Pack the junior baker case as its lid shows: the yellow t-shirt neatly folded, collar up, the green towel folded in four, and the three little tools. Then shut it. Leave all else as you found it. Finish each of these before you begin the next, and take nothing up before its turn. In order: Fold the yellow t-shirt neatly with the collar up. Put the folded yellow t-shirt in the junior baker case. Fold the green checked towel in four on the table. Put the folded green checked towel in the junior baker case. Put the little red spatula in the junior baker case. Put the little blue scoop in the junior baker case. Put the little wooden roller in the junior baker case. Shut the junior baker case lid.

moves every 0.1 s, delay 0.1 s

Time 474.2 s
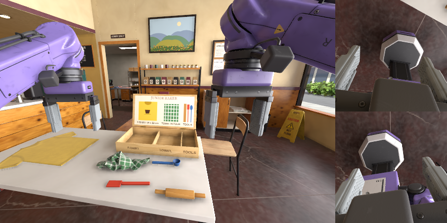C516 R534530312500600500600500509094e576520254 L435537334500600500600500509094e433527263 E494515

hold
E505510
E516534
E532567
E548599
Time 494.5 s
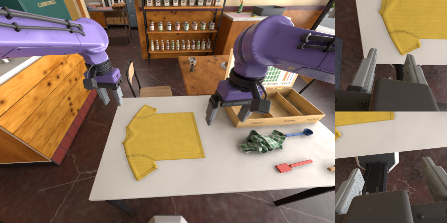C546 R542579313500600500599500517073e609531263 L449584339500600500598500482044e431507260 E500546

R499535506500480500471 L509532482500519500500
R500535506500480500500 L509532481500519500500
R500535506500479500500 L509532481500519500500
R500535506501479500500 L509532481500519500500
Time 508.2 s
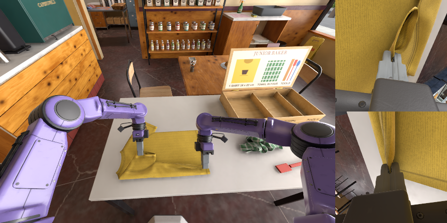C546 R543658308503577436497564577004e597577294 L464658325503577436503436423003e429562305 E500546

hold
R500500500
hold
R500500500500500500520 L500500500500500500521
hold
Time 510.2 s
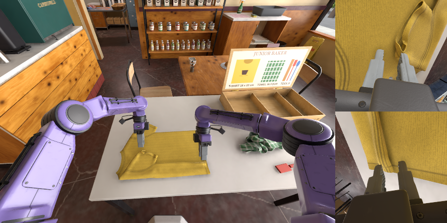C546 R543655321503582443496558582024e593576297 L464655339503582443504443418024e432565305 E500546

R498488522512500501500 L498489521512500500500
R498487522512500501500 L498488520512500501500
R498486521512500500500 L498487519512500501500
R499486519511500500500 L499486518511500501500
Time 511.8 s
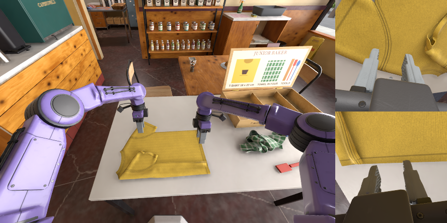C546 R541647342501597474496526597038e594570296 L463647358501597474504474403038e432556304 E500546

R498503533515500501500e499506501 L498503533515500501500
R497505532514500501500 L498505533514500500500
R498508530512500501500 L498508531512500500500
R498513527510500501500 L498513529510500500500
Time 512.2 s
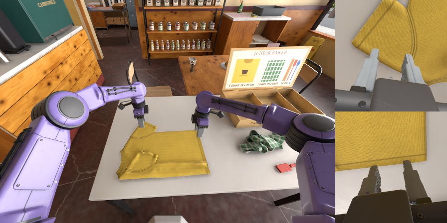C546 R540649353500600490496510599038e593572297 L462648370501600490504490401038e434558304 E500546

R498517524508500500500 L498517526508500501500
R498517518506500500500 L499517521507500501500
R499514513505500500500 L500514515
R499509507 L500508509503500500500
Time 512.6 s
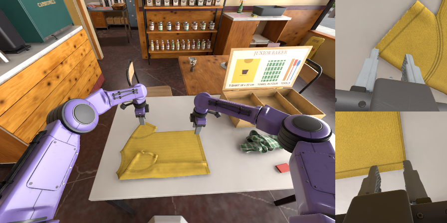C546 R540654360500600498496502600038e590575298 L462654378500600498504498400038e437566305 E500546

L499503504502500500500
L500501501
hold
hold
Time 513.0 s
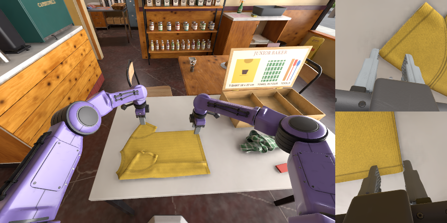C546 R540655361500600500495500600038e589576299 L462655379500600500504500400038e437567306 E500546

R501501500 L500501500
R501503500 L500503500
R501506500 L499506500
R500507500 L499508500
R500509500 L499509500
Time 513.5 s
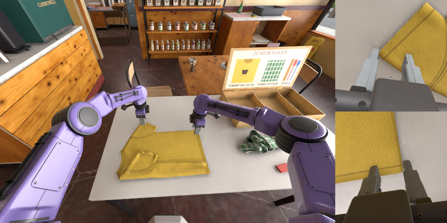C546 R540657361500600500496500600038e589576299 L461657379500600500504500400038e438568306 E500546

R500510500 L499509500
R501510500 L499509500
R501509500e499507500 L499509500
R501507500e501508499 L500507501
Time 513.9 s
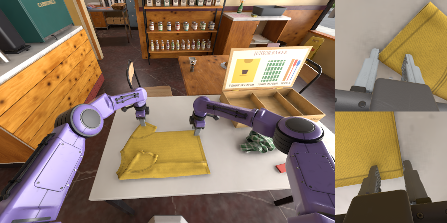C546 R540660361500600500496500600038e589578299 L461660379500600500504500400038e438571306 E500546

R500505500e499504500 L500505501
R500503500e500503500 L500504500
hold
hold
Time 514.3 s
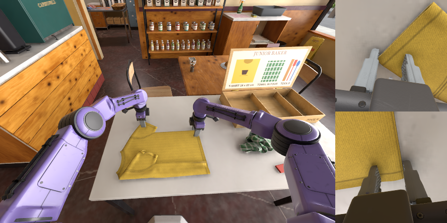C546 R540662362500600500496500600038e589580299 L461662379500600500504500400038e439572306 E500546

hold
hold
R500502500500500500490 L500501500500500500490
R500502500500500500490 L500501500500500500490
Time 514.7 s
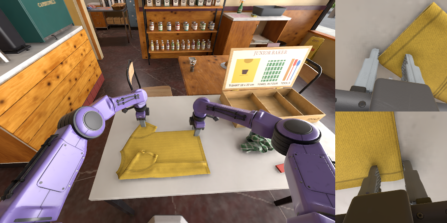C546 R540661362500600500496500600037e589579299 L461661379500600500504500400036e438572306 E500546

R500502500500500500490 L500501500500500500490
R500502500500500500490 L500501500500500500490
R500502501501500500491 L500501501500500500491
R500502501501500500491 L500501501500500500491
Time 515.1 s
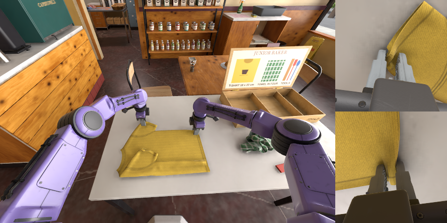C546 R540661362500600500496500600009e589579299 L461661379500600500504500400010e438572306 E500546

L500502501500500500495
L500501500500500500495
R500502500500500500495
hold
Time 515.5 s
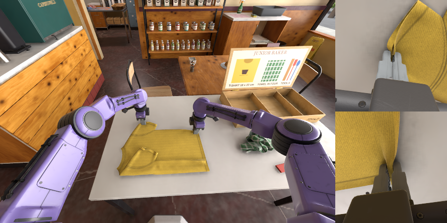C546 R540661362500600500496500600003e589579299 L461661379500600500504500400004e438571306 E500546

hold
L500502500500500500490
hold
hold
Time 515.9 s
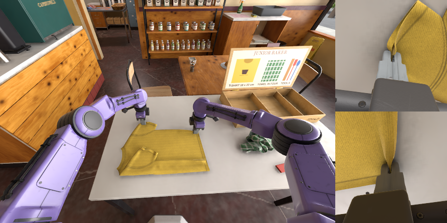C546 R540661362500600501496499600003e589579299 L461661379500600500504500400003e438571306 E500546

hold
Le494505501
Le489508501
Le486510501
Re500500500 Le488512500
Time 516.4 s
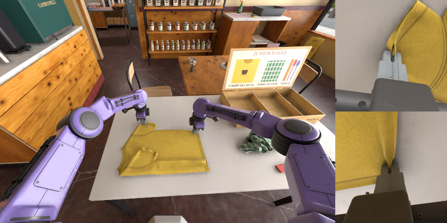C546 R540662362500600500496500600003e589580299 L461662379500600500504500400003e435574306 E500546

Le488514500
Le489513499
Le491511499
hold
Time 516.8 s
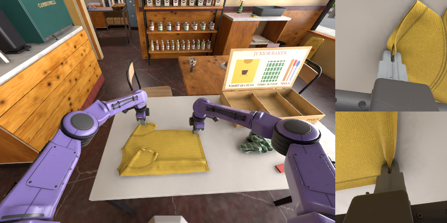C546 R540662362500600500496500600003e589579299 L461662379500600500504500400003e432578306 E500546

hold
hold
hold
R500499500 L500497500
R500496499502500500500 L500492498501500500500
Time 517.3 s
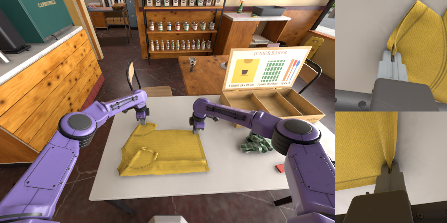C546 R540661362500600500496500600003e589579299 L461661379500600500504500400003e431578306 E500546

R501493498504500500500 L500486496502500500500
R501490496506500501490 L500480493504500500500
R501489495507500501500 L500477489505500500500e475473495
R500490494508500501500 L500476485505500500500e473472493
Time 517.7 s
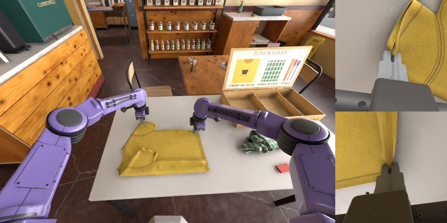C546 R540659361500600506496494600003e591577297 L461656377500600504504504400003e427573305 E500546

R500492494508500500500 L501477483505500500500
R500492494508500500500 L501478481505500500500
R500493493508500500500 L501480479505500500500
R500493492508500501500 L501481478505500500500
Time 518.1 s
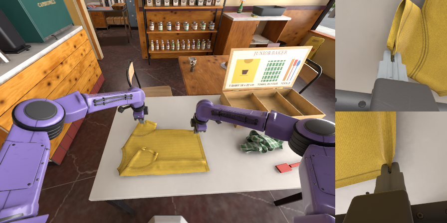C546 R540656358500599517495483598003e598574294 L461647370500599512504512401003e416560302 E500546

R501493492508500501500 L501482478504500500500
R501493492507500501500e512499492 L501483478504500500500
R501493491507500500500e514499490 L502484477504500501500
R500493491507500500500 L502484475504500501500
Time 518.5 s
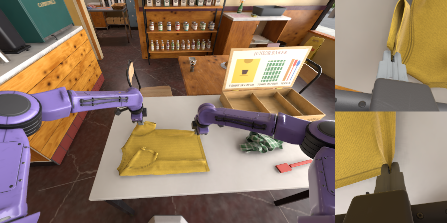C546 R541653355499597526496474597003e603573291 L462641362500598518504518402003e410551297 E500546

R500493490508500500500 L502485474504500500500e486482487
R501494490508500501500 L501486474504500500500e486484486
R500495490507500501500 L502489474504500500500e488486487
R500497490507500500500 L502491474504500501500e490486487
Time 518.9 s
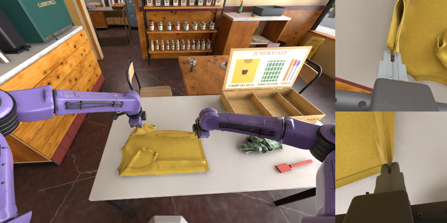C546 R541651352498594534496466594003e606572288 L462636354500597522504522403003e406547293 E500546

R500498490507500500500 L502495474504500501500
R501499490507500500500 L502498474504500500500
R501501490507500501500 L502502473504500500500
R501502490507500501500 L501505473504500500500
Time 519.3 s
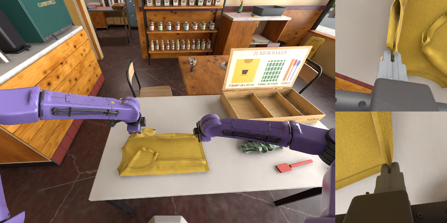C546 R541650348498590543496457590003e610572284 L463635344499596528504528404003e402541288 E500546

R501504489507500500500 L502508473504500500500
R501504490507500500500 L502510474504500500500e498496496
R501505490507500500500 L502513474504500500500e500498499
R501505491507500500500 L501514474505500501500e501499500
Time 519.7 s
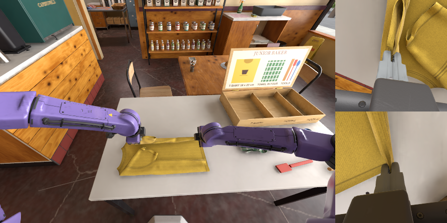C546 R541652345498586550496450586003e612574282 L463638334499594533504533406003e401539286 E500546

R501505491506500500500 L501514475505500501500
R500505492506500501500 L502514477505500500500
R500505493506500501500 L501516479505500500500
R500506493505500500500 L501518480506500500500
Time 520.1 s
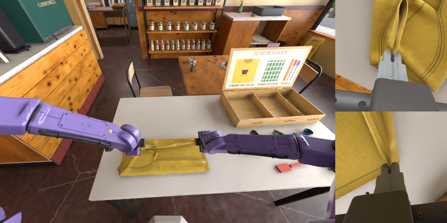C546 R541654342497582557497443582003e614576280 L464644326499592539504539408003e403539287 E500546

R500507493505500500500 L501519481506500501500
R500507494505500500500 L501520481506500501500
R500506495505500501500 L501520483506500500500
R500506495504500501500 L501520485506500500500
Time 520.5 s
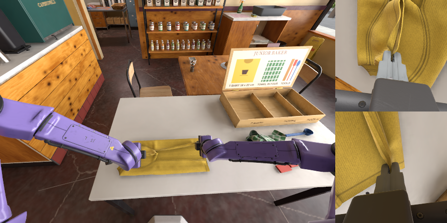C546 R541656339497579562497438579003e615578279 L464651319498589546504546411003e406542291 E500546

R500505496503500500500 L500517488505500500500
R500504497503500500500 L500513491504500500500
R500503499 L501507495
hold
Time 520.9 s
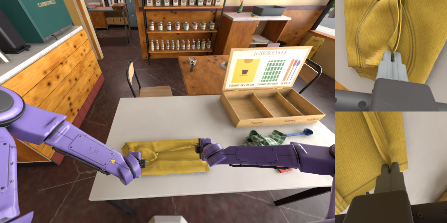C546 R541658338497577564497436576003e615580279 L464656315498587550504550414003e408547295 E500546

hold
L500500500
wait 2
R500500500500500500521 L500500500500500500521
hold
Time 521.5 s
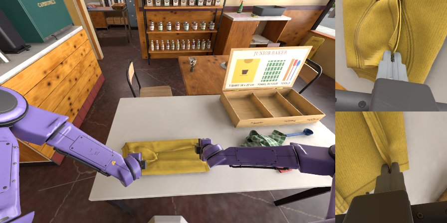C546 R541658338497576564497436576003e615580279 L464656315498586550504550414003e409547295 E500546

hold
hold
hold
hold
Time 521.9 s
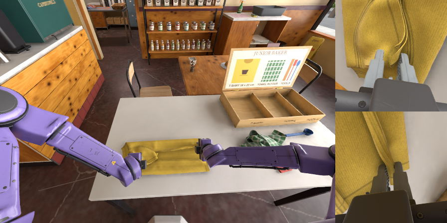C546 R541658338497576564497436576024e615580279 L464656315498586550504550414024e409547295 E500546

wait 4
R501498496499500500500 L500499496498500500500
R501497491 L500498492496500500500e496498498
R501496484496500500500 L501497485493500500500e495496496
R501496479494500499500 L501496480490500500500
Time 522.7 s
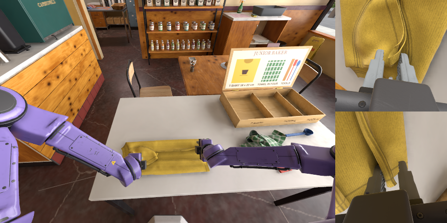C546 R542657337497577564497436577024e616580278 L464656314498588548504548413024e408547294 E500546

R501495476492500499500 L501496478488500499500
R501494475491500499500 L501494480486500499500
R501493476489502501500 L501492486487501500500
R501491479487505502500 L502490492487504500500
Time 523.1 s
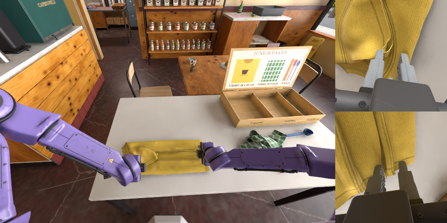C546 R542655328498583556496444583024e618577275 L465654306499594534504534406024e406542291 E500546

R502489482485507502500e503492497 L504487497489505501500
R501487483484508502500 L507484499489506500500
R501486485484508502500 L508482499490505501500
R501485487486507503500 L509481500490505500500
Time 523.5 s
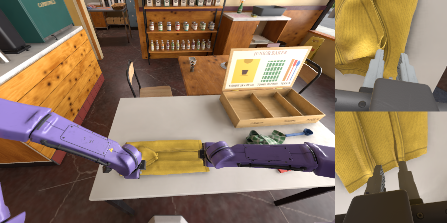C546 R543652321499592540505460591024e619574274 L466649305500598521498521402024e405539288 E500546

R501487491488506502500 L508483500492504501500
R501490494491505501500 L507486500494504500500
R501494497494503501500 L504492500
hold
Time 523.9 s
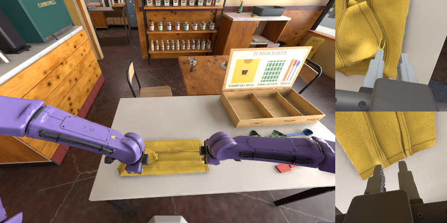C546 R543647318499596527513473595024e619571274 L469644305500599511492511401024e404537287 E500546

R500499500499500500500
hold
hold
hold
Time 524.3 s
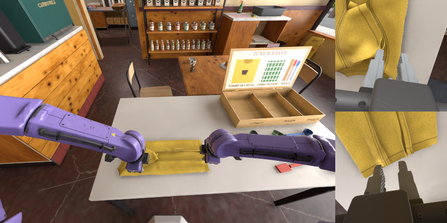C546 R543647318499597526513475596024e619571274 L469643305500599511492511401024e404537287 E500546

R500500498 B502500500
R500500495 B505500500
R500500492 L500500500 B508500500
R500500489 B510500500
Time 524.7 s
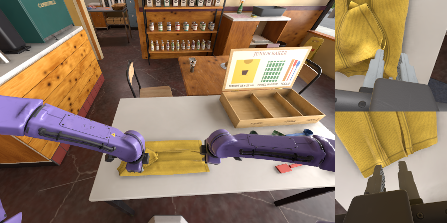C546 R543647317499597526513474596024e619571275 L469643305500599511492511401024e404537288 E500546

R500500486 B512500500
R500500484 B514500500
R500500484 B514500500
R500500485 B514500500
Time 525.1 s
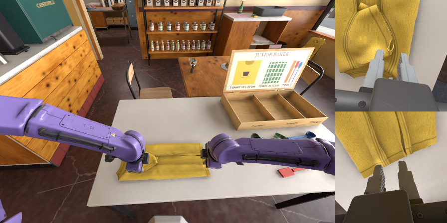C546 R543647312499597526513474596024e620571273 L469643305500599511492511401024e404537288 E500546

R500500485 B513500500
R500500487 B511500500
R500500490 B508500500
R500500493e503503497 B505500500
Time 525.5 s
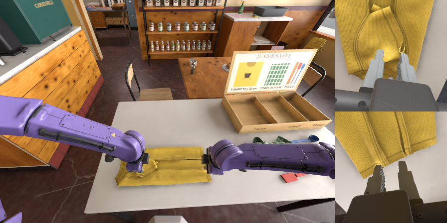C546 R543647306499597526513474596024e621571270 L469643305500599511492511401024e404537287 E500546

Re502503498
R500500498
hold
hold
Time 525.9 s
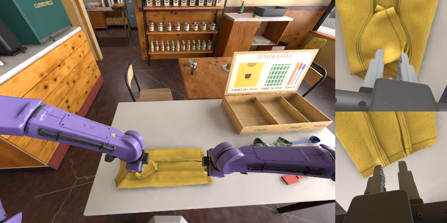C546 R543647305499597526513474596024e621572270 L469643305500599511492511401024e404537287 E500546

hold
R500500499499503500510 L505500504499503500510
R500500497498507501500 L511500509499507500500
R501501495497511502500 L518500515498512501500
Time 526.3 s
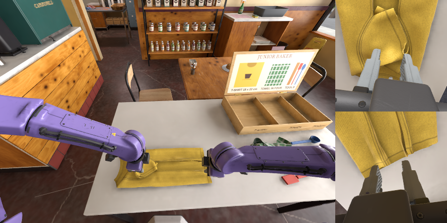C546 R543647305500597525517475596034e621571270 L471643306500599510489510401034e405537288 E500546

R501502494496515502500 L523500520498516501500
R502502494495517502500 L528501523497519501500
R501502493494519503500 L532501524497521500500
R501502493494520503500 L534501523496522500500e521520519
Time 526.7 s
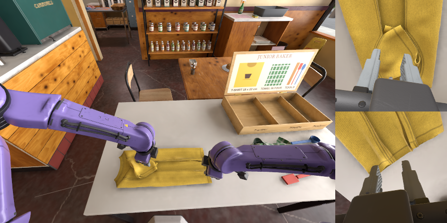C546 R543648303501598519536481591034e621571271 L480643314501600507467506406034e412541294 E500546

R501502493494520503500 L535501522497522500500e523521518
R501502494494520503500 L535501521497521500500e525521517
R501503494494520503500 L535502519497521501500e527519515
R501503495494520503500 L536502516497522501500e529520514
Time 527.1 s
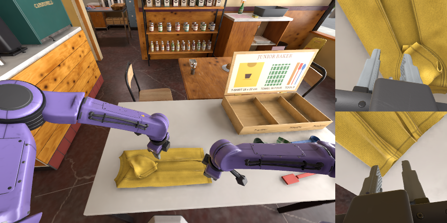C546 R544648301501599513556489582034e620570272 L491644320501600502446502416034e419547298 E500546

R501504495494520503500 L537502514497522500500
R501503496495520503500 L538503512498522500500
R500504496497520502500e501504499 L538504510498521499500
R500504496499521502500 L539505508499522499500
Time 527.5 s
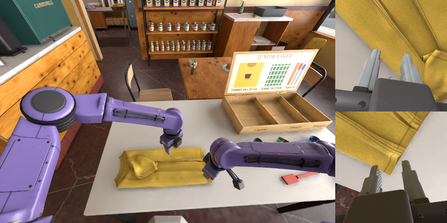C546 R544650299500600506577496564034e620570271 L507645326500600498423498436034e433556304 E500546

R500504496500522501500 L540507508499522499500
R501504497500522501500 L541508508500522499500
R501505497500522501500 L542510508500521499500
R501506497500521502500 L542512507500521499500e539528498
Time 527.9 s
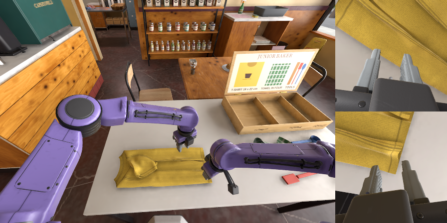C546 R544651298500600505592498540034e620570271 L521647328500600496408498460034e447563304 E500546

R500506497500521502500e499503500 L542513506500521498500
R500506498500520501500e501504500 L541513505500521498500
R500505498500519501500 L538513504500519498500
R500504499500516501500 L532511503500516499500
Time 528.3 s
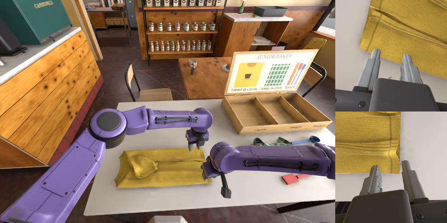C546 R544653297500600505599499516034e620572271 L536652330500600494401499485034e461574302 E500546

R500503499500512501500 L525508502501512499500
R500502500500507500500 L515504502
hold
R499500500
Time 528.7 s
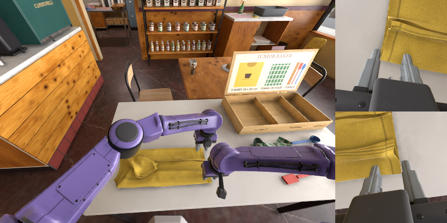C546 R544654297500600505600500504034e620572272 L542654331500600495400500495034e469578298 E500546

L499500500500500500500
hold
hold
R500502500 L500502500
R500504500 L500504500
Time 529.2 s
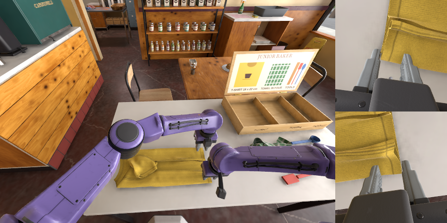C546 R544654297500600505600500504034e620572272 L542654331500600494400500496034e469578298 E500546

R500507500499500500500 L500507500501500500500
R501508500 L501509500
R501510500499500500500 L501511500
R501511500499500500500 L501511500501500500500
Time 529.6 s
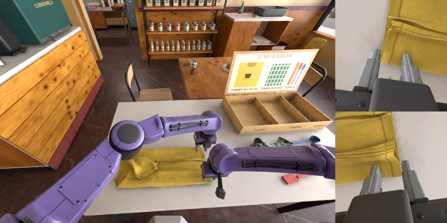C546 R544657297500600504600500504034e620573273 L543657331500600495400500496034e470580298 E500546

R500511500 L500511500502500500500
R500510499499500500500 L500510500
R501508499499500500500 L500508500
R501506500 L501506500
